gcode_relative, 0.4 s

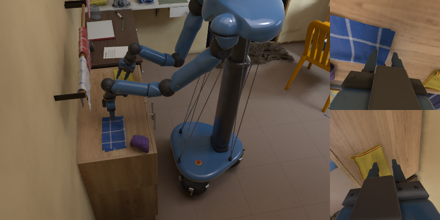R 565 -130 914, 42 0 -91, 90 -9 42, 40. L 643 106 832, 0 3 -100, -1 -100 -3, 43. Base. Camera 578 1391 2124, -13 -70 -71, -98 18 1

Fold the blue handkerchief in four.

T2 G91 G1 X-0.3 Y0.0 Z-16.4
